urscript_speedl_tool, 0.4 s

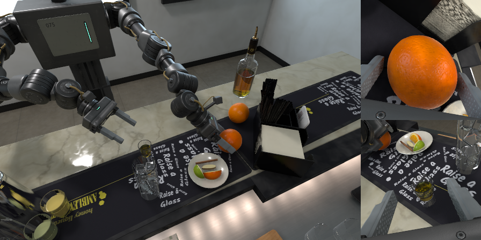R -177 492 437, 83 47 -31, -35 0 -94, 70. L 167 572 457, 75 62 -24, -2 -34 -94, 99. Camera 614, 0 71 70, 100 1 0

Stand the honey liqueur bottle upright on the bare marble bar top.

speedl(in_tool([0.000, 0.000, 0.000, 0.00, 0.00, 0.00]), a=5) # right
rq_move(94) # right
speedl(in_tool([0.000, 0.000, 0.003, 0.00, 0.00, 0.00]), a=5) # left
rq_move(26) # left
